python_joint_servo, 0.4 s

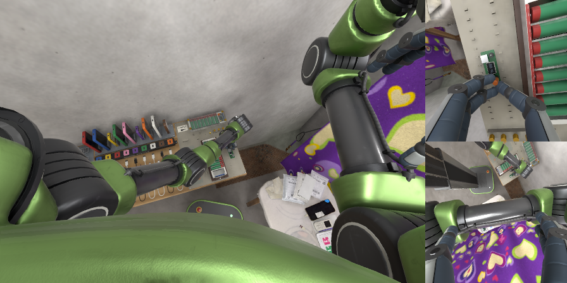R joints -3 76 130 -2 114 2, 271 -207 1622, 0 0 -100, 100 0 0, 126, tips 0 -75 146, 12 74 147, -12 74 147. L joints -33 24 50 -22 -99 -48, 483 -15 885, -5 -13 -99, -17 98 -12, 0, tips 0 8 144, 12 -10 147, -12 -3 145. Torso joints 832. Base. Head 10 66. Camera 94 9 1814, 40 7 -91, 17 -99 0
right.servo_j([-0.056, 1.332, 2.263, -0.039, 1.992, 0.027])
right.gripper.move(0.126)
right.move_thumb(0.000, -0.075, 0.146)
right.move_index(0.012, 0.074, 0.147)
right.move_middle(-0.012, 0.074, 0.147)
left.servo_j([-0.577, 0.415, 0.879, -0.379, -1.736, -0.834])
left.gripper.move(0.000)
left.move_thumb(0.000, 0.008, 0.144)
left.move_index(0.012, -0.010, 0.147)
left.move_middle(-0.012, -0.003, 0.145)
torso.move(0.832)
base.move(0.000, 0.000, 0.000)
head.move(0.170, 1.149)

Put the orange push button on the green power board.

left.servo_j([-0.576, 0.418, 0.864, -0.377, -1.725, -0.830])
left.move_thumb(0.000, 0.002, 0.142)
left.move_index(0.012, 0.000, 0.143)
left.move_middle(-0.012, -0.002, 0.144)
head.move(0.168, 1.147)
